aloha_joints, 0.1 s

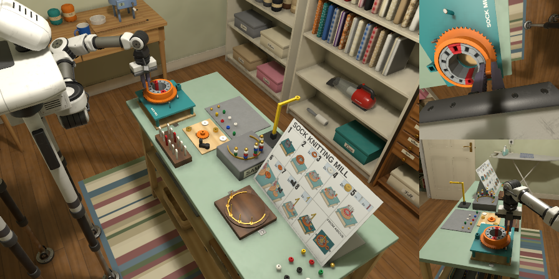R joints -84 102 71 123 70 99 45, 594 131 160, 0 0 -100, -100 -4 0, 10. Torso joints 547. Base. Camera 179 -1167 1083, 36 62 -69, 86 -50 0
[-1.464, 1.779, 1.232, 2.140, 1.213, 1.735, 0.793, 0.09, 0.547, 0.000, 0.000, 0.000]

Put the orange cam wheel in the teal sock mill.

[-1.469, 1.763, 1.255, 2.159, 1.240, 1.717, 0.789, 0.00, 0.547, 0.000, 0.000, 0.000]
